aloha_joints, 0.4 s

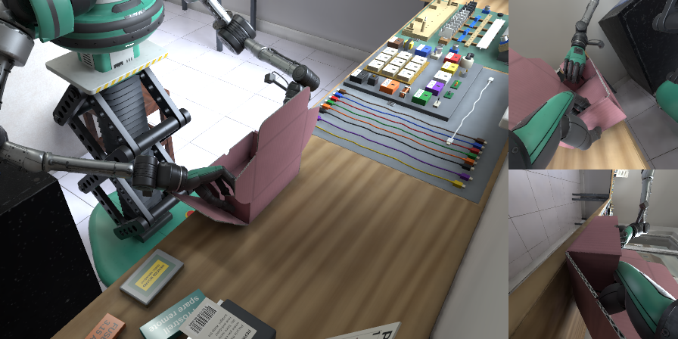R joints 23 51 -52 103 78 -12 -96, 500 -108 799, 81 12 -58, -8 99 10, 0, tips 15 36 124, 21 47 125, 4 49 126, -12 51 120, -28 49 109. L joints 26 29 -25 87 78 -77 -72, 457 112 791, 1 -18 -98, -3 98 -18, 19, tips 15 -34 123, 20 -67 126, 4 -68 125, -12 -69 121, -28 -66 109. Torso joints 278. Base. Camera 942 -649 1535, -43 61 -67, 81 59 2
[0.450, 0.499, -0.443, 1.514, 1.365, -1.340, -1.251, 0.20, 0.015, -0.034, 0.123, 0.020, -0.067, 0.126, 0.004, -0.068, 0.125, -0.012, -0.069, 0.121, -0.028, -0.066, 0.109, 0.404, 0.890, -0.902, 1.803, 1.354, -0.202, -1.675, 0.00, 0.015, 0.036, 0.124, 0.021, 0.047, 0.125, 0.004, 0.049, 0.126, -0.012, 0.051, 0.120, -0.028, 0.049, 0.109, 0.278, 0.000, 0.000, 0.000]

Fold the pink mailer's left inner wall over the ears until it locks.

[0.424, 0.491, -0.407, 1.485, 1.431, -1.332, -1.319, 0.00, 0.018, -0.059, 0.112, 0.020, -0.047, 0.120, 0.005, -0.060, 0.122, -0.012, -0.066, 0.120, -0.027, -0.065, 0.109, 0.405, 0.889, -0.910, 1.796, 1.373, -0.198, -1.692, 0.00, 0.023, 0.065, 0.111, 0.018, 0.023, 0.111, 0.004, 0.044, 0.123, -0.012, 0.050, 0.119, -0.027, 0.049, 0.109, 0.278, 0.000, 0.000, 0.000]
